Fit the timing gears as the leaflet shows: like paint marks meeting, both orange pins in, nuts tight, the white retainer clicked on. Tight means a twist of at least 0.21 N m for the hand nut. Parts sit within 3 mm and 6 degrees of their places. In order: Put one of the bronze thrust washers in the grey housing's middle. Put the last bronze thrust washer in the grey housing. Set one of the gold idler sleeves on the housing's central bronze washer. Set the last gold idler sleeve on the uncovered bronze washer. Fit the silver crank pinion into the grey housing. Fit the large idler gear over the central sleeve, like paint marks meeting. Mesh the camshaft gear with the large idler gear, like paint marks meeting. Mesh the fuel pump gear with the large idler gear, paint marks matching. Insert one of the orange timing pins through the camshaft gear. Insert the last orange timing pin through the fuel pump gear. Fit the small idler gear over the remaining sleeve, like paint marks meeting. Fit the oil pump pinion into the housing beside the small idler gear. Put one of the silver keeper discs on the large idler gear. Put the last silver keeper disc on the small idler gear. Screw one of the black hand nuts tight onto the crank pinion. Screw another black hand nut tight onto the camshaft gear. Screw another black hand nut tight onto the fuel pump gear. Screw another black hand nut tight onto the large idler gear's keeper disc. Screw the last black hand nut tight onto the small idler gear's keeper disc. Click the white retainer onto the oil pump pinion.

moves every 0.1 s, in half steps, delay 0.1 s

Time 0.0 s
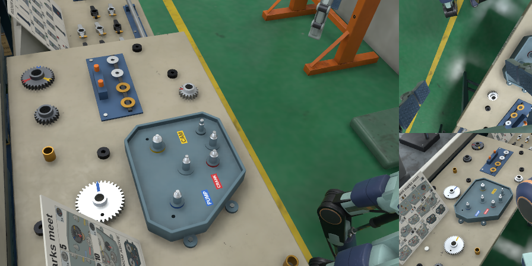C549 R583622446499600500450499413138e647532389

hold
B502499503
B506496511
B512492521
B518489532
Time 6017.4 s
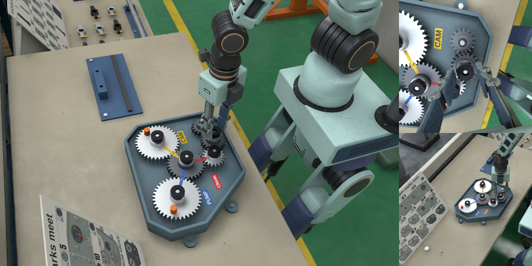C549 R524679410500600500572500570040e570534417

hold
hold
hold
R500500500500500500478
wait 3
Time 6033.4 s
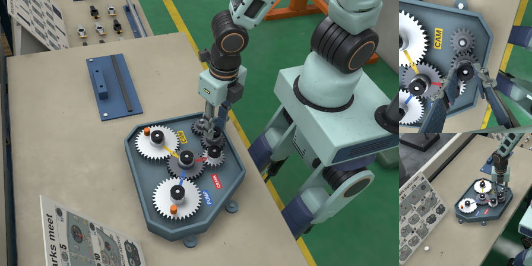C549 R524679410500600500572500570032e570534417

hold
hold
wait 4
R500500500500500500515
R500500500500500500509
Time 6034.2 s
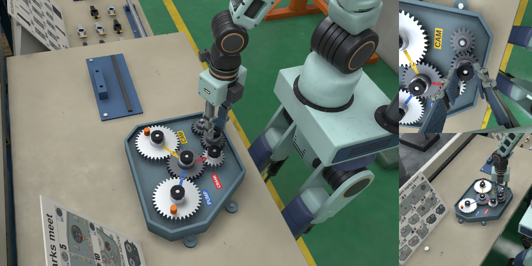C549 R524679410500600500572500570031e570534417

hold
hold
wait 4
R500500500500500500478
hold
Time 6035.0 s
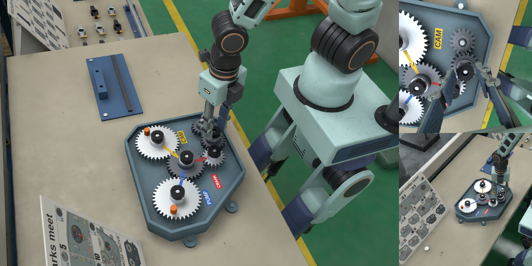C549 R524679410500600500572500570041e570534417

hold
hold
hold
hold
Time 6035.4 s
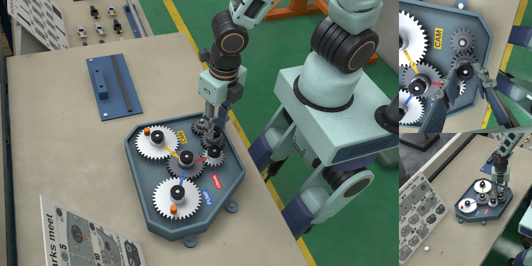C549 R524679410500600500572500570032e570534417

hold
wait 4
R500500500500500500514
R500500500500500500509
hold
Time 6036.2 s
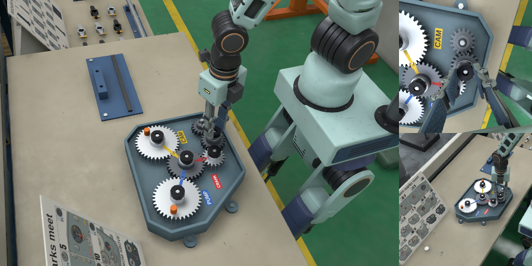C549 R524679410500600500572500570032e570534417

hold
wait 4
R500500500500500500478
hold
hold
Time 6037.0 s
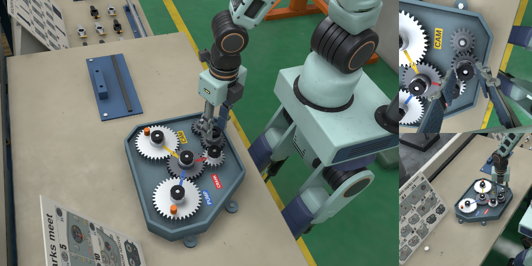C549 R524679410500600500572500570039e570534417

hold
hold
hold
hold
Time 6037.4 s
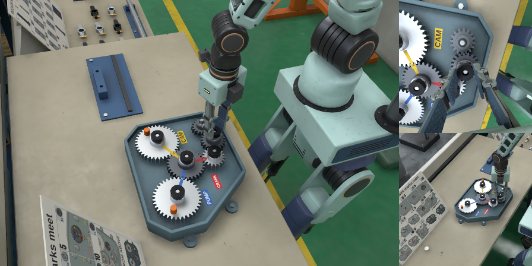C549 R524679410500600500572500570031e570534417

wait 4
R500500500500500500514
R500500500500500500509
hold
hold
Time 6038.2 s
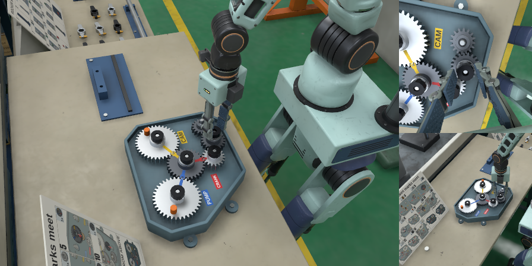C549 R524679410500600500572500570041e570534417

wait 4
R500500500500500500478
hold
hold
hold
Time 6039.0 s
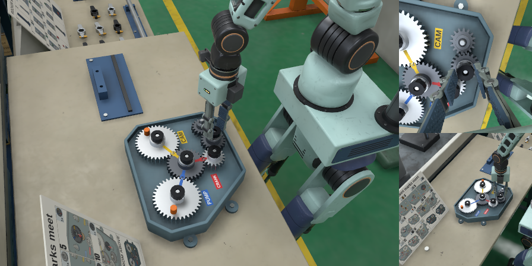C549 R524679410500600500572500570033e570534417

hold
hold
hold
hold
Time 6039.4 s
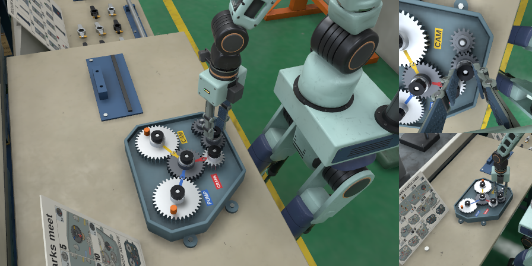C549 R524679410500600500572500570031e570534417

hold
hold
hold
R500500500500500500514
R500500500500500500509
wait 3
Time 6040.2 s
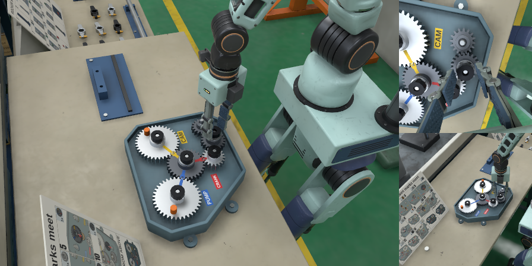C549 R524679410500600500572500570040e570534417

hold
hold
hold
R500500500500500500478
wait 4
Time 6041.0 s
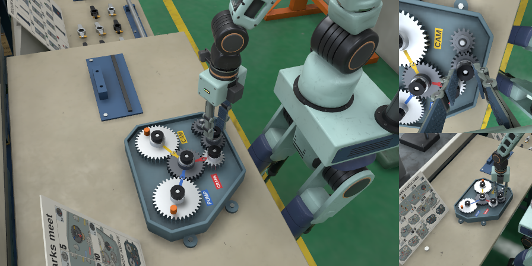C549 R524679410500600500572500570032e570534417

hold
hold
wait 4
R500500500500500500514
R500500500500500500509
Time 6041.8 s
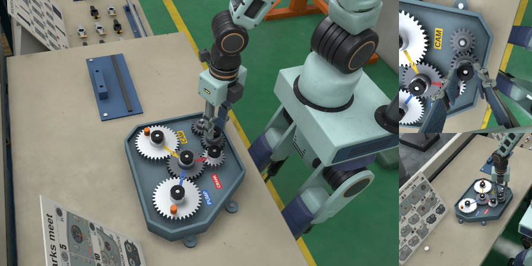C549 R524679410500600500572500570031e570534417

hold
hold
hold
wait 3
R500500500500500500478
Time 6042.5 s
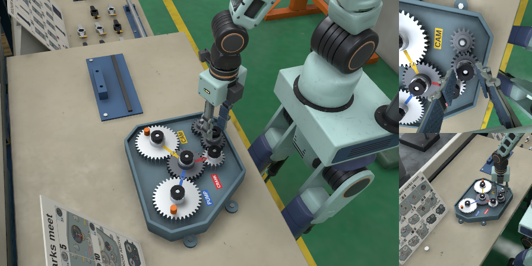C549 R524679410500600500572500570041e570534417

hold
hold
hold
hold
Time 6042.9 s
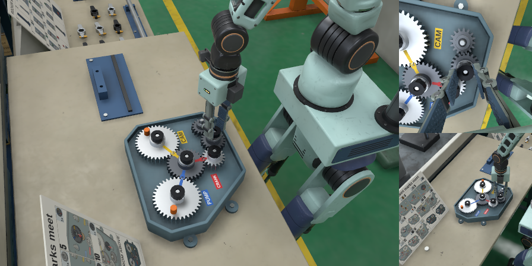C549 R524679410500600500572500570032e570534417

hold
hold
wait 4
R500500500500500500514
R500500500500500500509
